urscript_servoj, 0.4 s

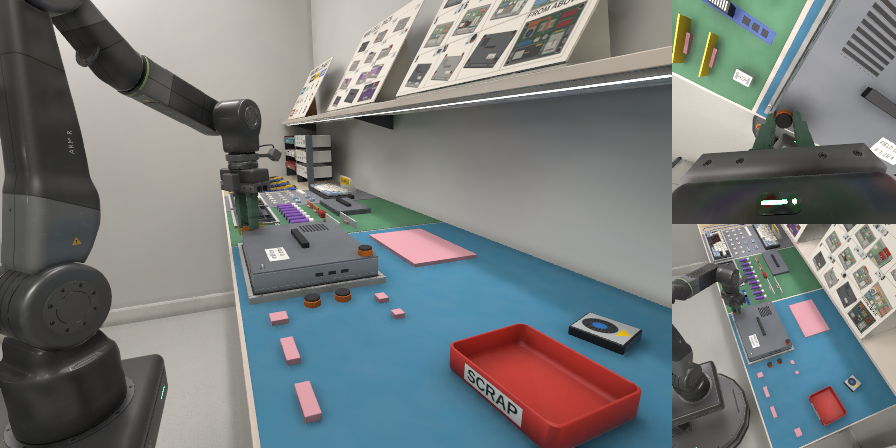R joints -49 14 97 0 69 -167, 357 240 63, 0 0 -100, 59 -81 0, 24. Torso joints 257. Base. Camera 322 -582 256, 27 93 -24, 96 -29 -3
servoj([-0.8510, 0.2519, 1.6891, 0.0004, 1.2023, -2.9219])
rq_move(199)
set_torso([0.257])
set_base([0.000, 0.000, 0.0000])

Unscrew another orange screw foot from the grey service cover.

servoj([-0.8493, 0.2527, 1.6875, 0.0007, 1.2027, -2.2243])
rq_move(164)
